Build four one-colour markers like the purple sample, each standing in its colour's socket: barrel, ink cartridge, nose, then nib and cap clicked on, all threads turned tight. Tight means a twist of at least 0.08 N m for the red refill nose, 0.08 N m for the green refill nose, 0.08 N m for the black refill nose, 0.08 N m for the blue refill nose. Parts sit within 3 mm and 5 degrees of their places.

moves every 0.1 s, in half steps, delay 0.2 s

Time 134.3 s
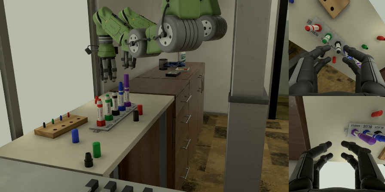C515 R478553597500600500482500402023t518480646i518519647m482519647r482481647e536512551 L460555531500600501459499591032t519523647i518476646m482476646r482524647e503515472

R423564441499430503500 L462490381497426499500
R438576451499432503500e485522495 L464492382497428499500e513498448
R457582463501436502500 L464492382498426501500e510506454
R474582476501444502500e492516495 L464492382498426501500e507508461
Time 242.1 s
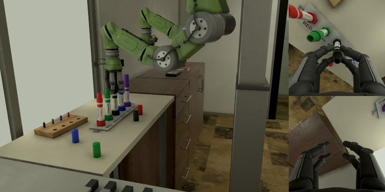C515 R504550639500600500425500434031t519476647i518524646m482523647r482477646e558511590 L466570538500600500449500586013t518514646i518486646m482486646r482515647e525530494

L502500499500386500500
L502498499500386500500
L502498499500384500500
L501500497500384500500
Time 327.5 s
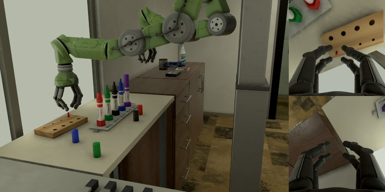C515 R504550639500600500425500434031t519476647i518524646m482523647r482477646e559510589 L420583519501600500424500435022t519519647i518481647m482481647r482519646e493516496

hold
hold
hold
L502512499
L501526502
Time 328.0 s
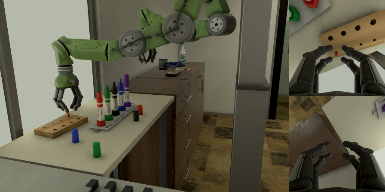C515 R504550639500600500425500434031t519476647i518524646m482523647r482477646e559510589 L420584519500600500425500434022t519519647i518481647m482481647r482519646e493516496

L501530502
L500528500
L502518499
L503510498
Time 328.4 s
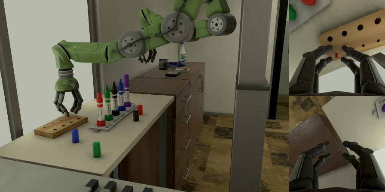C515 R504550639500600500425500434031t519476647i518524646m482523647r482477646e559510589 L419588520500600500425500434022t519519647i518481647m482481647r482519646e493517496

hold
hold
L502498499
hold
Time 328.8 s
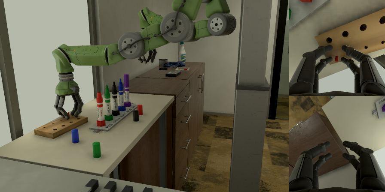C515 R504550639500600500425500434031t519476647i518524646m482523647r482477646e559510589 L419591520500600500424500434022t519519647i518481647m482481647r482519646e492518496

hold
Lm500506498r500494498
hold
Lm500506498r500494498
Lm500506498r500494498
Lm500506498r500494498
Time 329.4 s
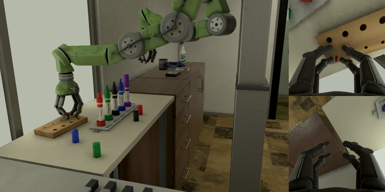C515 R504550639500600500425500434031t519476647i518524646m482523647r482477646e559510589 L419591520500600500425500434022t519519647i518481647m482485645r482515645e492518496

Lm500506498r500494498
Lm500505498r500495498
Lm500505498r500495498
hold
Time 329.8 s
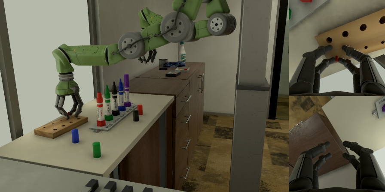C515 R504550639500600500425500434031t519476647i518524646m482523647r482477646e559510589 L419591520500600500425500434022t519519647i518481647m482490644r482510643e492518496

hold
L502484499
L502468499
L505452497500502500500
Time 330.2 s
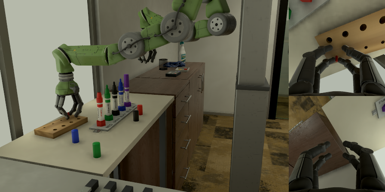C515 R504550639500600500425500434031t519476647i518524646m482523647r482477646e559510589 L419591520500600500425500434022t519519647i518481647m482490644r482510643e492518496

L512440493500506500500
L535426481500516500500e530500487
L560416469502528499500e552510478
L579416457502538499500
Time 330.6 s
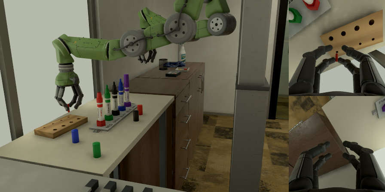C515 R504550639500600500425500434031t519476647i518524646m482523647r482477646e559510589 L421580519500600500422500437022t519519647i518481647m482490644r482510643e494516496

L592422452499542498500
L596428450498542497500
L592434452498538497500
L578450458499530498500
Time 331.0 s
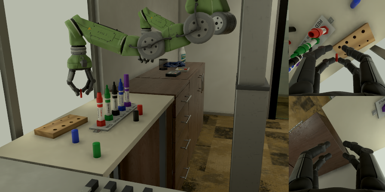C515 R504550639500600500425500434031t519476647i518524646m482523647r482477646e559509589 L439562510499600500408499461022t519519647i518481647m482490644r482510643e510518490

L560468469499522498500
L539490479500512496500
L522508489
L509514495
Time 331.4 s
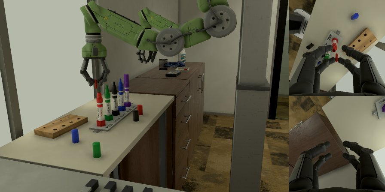C515 R504550639500600500425500434031t519476647i518524646m482523647r482477646e559509589 L454552502498600500402498480022t519519647i518481647m482490644r482510643e525515484

L503512498
hold
hold
hold
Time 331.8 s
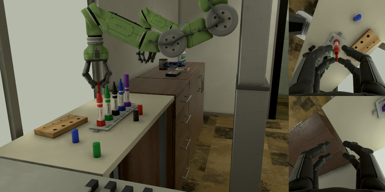C515 R504550639500600500425500434031t519476647i518524646m482523647r482477646e559509589 L456555501500600500402500481022t519519647i518481647m482490644r482510643e527516484

L502500499
hold
hold
hold
L503506501
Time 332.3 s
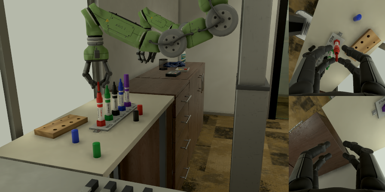C515 R504550639500600500425500434031t519476647i518524646m482523647r482477646e559509589 L456555501500600500402500481022t519519647i518481647m482490644r482510643e527516484

L504512500
L503514501
L502516499
L502518499
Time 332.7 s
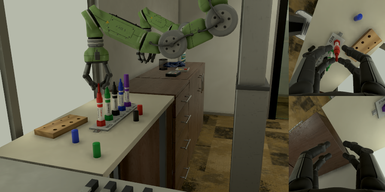C515 R504550639500600500425500434031t519476647i518524646m482523647r482477646e559509589 L456557501500600500402500481022t519519647i518481647m482490644r482510643e527517484

L502516499
L502512499
L502508499
hold
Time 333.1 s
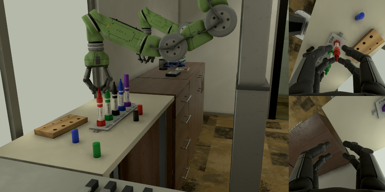C515 R504550639500600500425500434031t519476647i518524646m482523647r482477646e559509589 L456560501500600500402500481022t519519647i518481647m482490644r482510643e528519484

L502500499
hold
hold
Li500499500m500498500r500502500
hold
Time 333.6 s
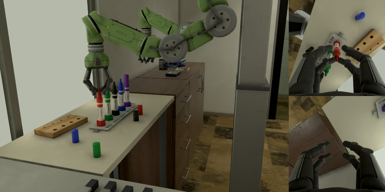C515 R504550639500600500425500434031t519476647i518524646m482523647r482477646e559509589 L456561501500600500402500481022t519519647i518481647m482490644r482510643e528520484

Lm500498500r500502500
Lm500498500r500502500
Lm500497500r500503500
Lm500495502r500505502
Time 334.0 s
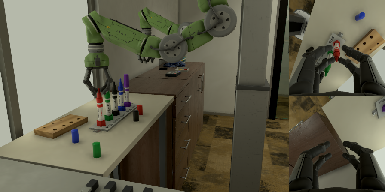C515 R504550639500600500425500434031t519476647i518524646m482523647r482477646e559509589 L456561501500600500402500481023t519519647i518480647m482488644r482512643e528520484

Lm500494502r500506502
Lm500496502
Lm500497501r500503501
hold
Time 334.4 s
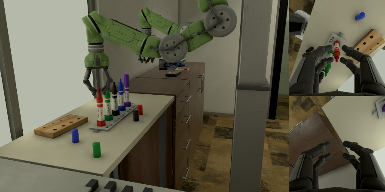C515 R504550639500600500425500434031t519476647i518524646m482523647r482477646e559509589 L456561501500600500402500481023t519519647i518480647m482483645r482517645e528520484

Lm500499501r500501501
hold
L502500499i500501500
L500508507
L498518515
L499528517
L499538517
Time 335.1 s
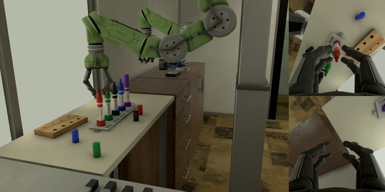C515 R504550639500600500425500434031t519476647i518524646m482523647r482477646e559509589 L456562502500600500402500481023t519519647i518481647m482480647r482520646e528521484

L499556510
L501568502
L503562498
L502548499
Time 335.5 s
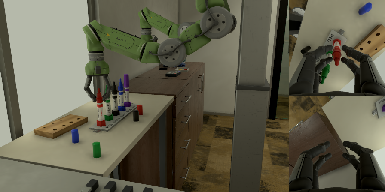C515 R504550639500600500425500434031t519476647i518524646m482523647r482477646e559509589 L455571505501600500402501481022t519519647i518481647m482480647r482520646e527525485

L502538499
L502530499
L502526499
L505532497
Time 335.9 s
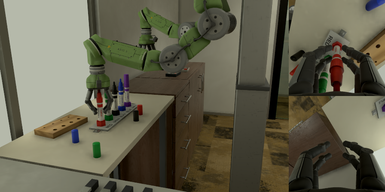C515 R504550639500600500425500434031t519476647i518524646m482523647r482477646e559509589 L455583505500600500402500481022t519519647i518481647m482480647r482519646e528530484

L507532496499500498500
hold
hold
hold
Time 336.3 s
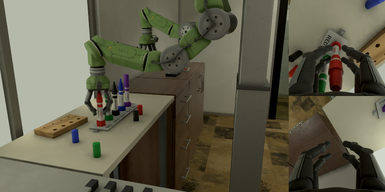C515 R505550639500600500425500434031t519476647i518524646m482523647r482477646e559509589 L454583506498600500402498481022t519519647i518481647m482480647r482519646e528530484

hold
hold
hold
hold
L509518495t500503500i500496500m500497500r500503500
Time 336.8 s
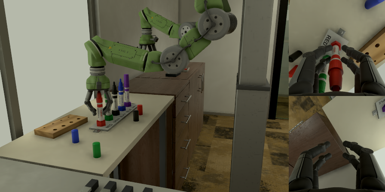C515 R504550639500600500425500434031t519476647i518524646m482523647r482477646e559509589 L454584506498600500402498481022t519519647i518481647m482480647r482519646e528530484

L509502495t500506500i500493500m500494500r500506500
L504466495i500494500
L503428498
L503400498
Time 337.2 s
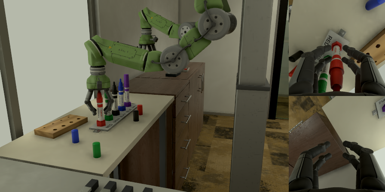C515 R504550639500600500425500434031t519476647i518524646m482523647r482477646e559509589 L455582506500600500402500481031t519523647i518477647m482477647r482523646e528530484

L506392499
L507406500
L513430502
L530456508
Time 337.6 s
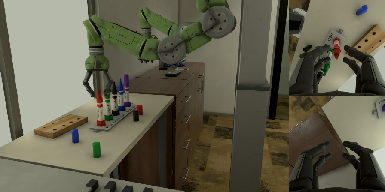C515 R504550639500600500425500434031t519476647i518524646m482523647r482477646e559509589 L455562506499600500402499481035t519525647i518475647m482475647r482525646e527522485

L551480516
L579502523
L599520529
L599534529
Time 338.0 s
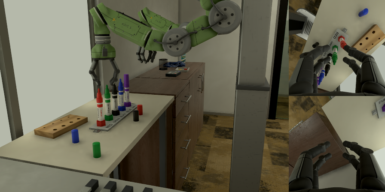C515 R504550639500600500425500434031t519476647i518524646m482523647r482477646e559509589 L463554508499600500402499481035t519525647i518475647m482475647r482525646e531515484

Re498498501 L587544525e558528472
L571560521
L554570517
Re498508501 L538574512e518514487
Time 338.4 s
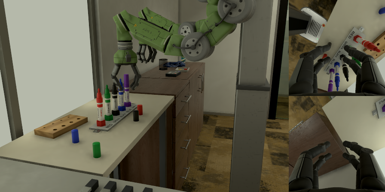C515 R504550639500600500424500434031t519476647i518524646m482523647r482477646e559509589 L484562515499600500402499481035t519525647i518475647m482475647r482525646e547519478

L525574506
L517560501
L508540502
L504524500
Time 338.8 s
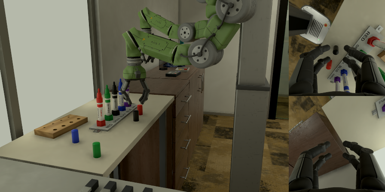C515 R504550639500600500425500434031t519476647i518524646m482523647r482477646e558510589 L491578517500600499402500481035t519525647i518475647m482475647r482525646e553524474

L501512497
L501506497
hold
hold
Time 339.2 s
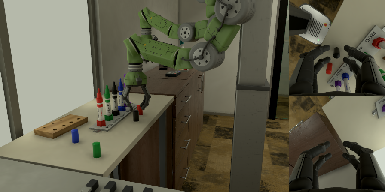C515 R504550639500600500425500434031t519476647i518524646m482523647r482477646e558510589 L491583517500600500402500481035t519525647i518475647m482475647r482525646e554527473

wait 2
L503514501
L501530502
L501534502
L500532500
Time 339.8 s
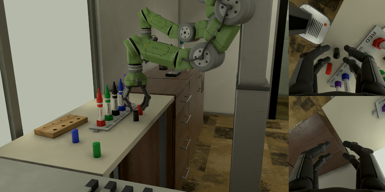C515 R504550639500600500425500434031t519476647i518524646m482523647r482477646e558510589 L491584517500600500402500481035t519525647i518475647m482475647r482525646e554527473

L501522497
L502510499
L503504498
hold
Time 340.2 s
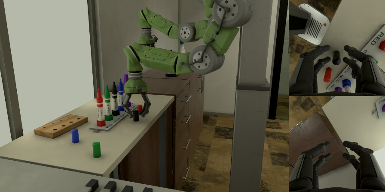C515 R504550639500600500425500434031t519476647i518524646m482523647r482477646e558510589 L491591517500600500402500481035t519525647i518475647m482475647r482525646e554529473

hold
hold
Lm500503501r500497501
Lm500506499r500494499
Lm500506499
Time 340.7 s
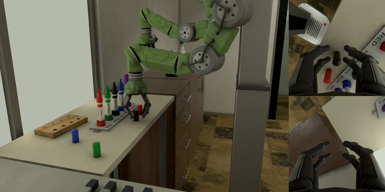C515 R504550639500600500425500434031t519476647i518524646m482523647r482477646e558510589 L491592517500600500402500481035t519525647i518475647m482475647r482525646e554530473

Lm500506498r500494498
Lm500506498r500494498
Lm500506498r500494498
Lm500506498r500494498
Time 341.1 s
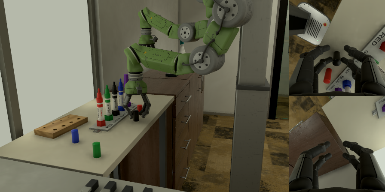C515 R504550639500600500425500434031t519476647i518524646m482523647r482477646e558510589 L491592517500600500402500481035t519525647i518475647m482481646r482519645e554530473

Lm500506498r500494498
hold
hold
L502484499
L502466499
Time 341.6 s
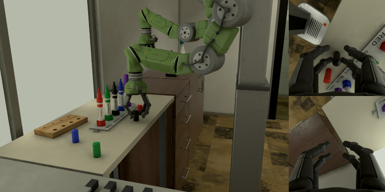C515 R504550639500600500425500434031t519476647i518524646m482523647r482477646e558510589 L491592517500600500402500481035t519525647i518475647m482482645r482518645e554530473

L500444500
L495422503
L486402511
L474392518
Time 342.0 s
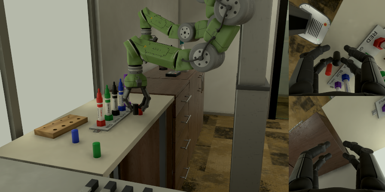C515 R504550639500600500425500434031t519476647i518524646m482523647r482477646e558510589 L491582518499600500402500481035t519525647i518475647m482482645r482518645e554527473

L459396529e443464541
L445406537
L435420543e422466556
Re500502500 L433432544e422468556
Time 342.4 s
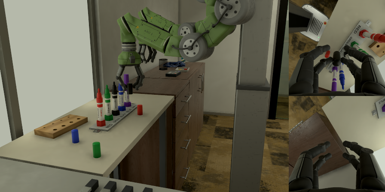C515 R504550639500600500424500434031t519476647i518524646m482523647r482477646e559510589 L484560523499600500402499481035t519525647i518475647m482482645r482518645e546520478

L440448540
L456468531
L477494516
L491510505
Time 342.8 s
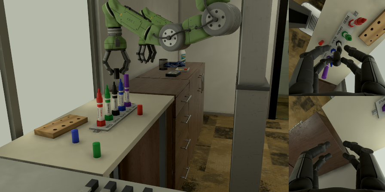C515 R504550639500600500425500434031t519476647i518524646m482523647r482477646e559510589 L470547532500600500402500481035t519525647i518475647m482482645r482518645e530511490

L498514501
L502510499
hold
hold
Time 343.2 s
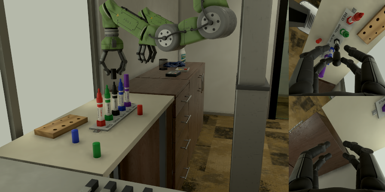C515 R504550639500600500425500434031t519476647i518524646m482523647r482477646e559510589 L467548534500600500402500481035t519525647i518475647m482482645r482518645e526512492

hold
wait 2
L501506497
L501514497
L502520499
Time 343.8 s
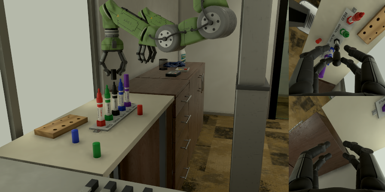C515 R504550639500600500425500434031t519476647i518524646m482523647r482477646e559510589 L467549534500600500402500481035t519525647i518475647m482482645r482518645e527512492

L502520499
L501522497
L502524499
L503528498
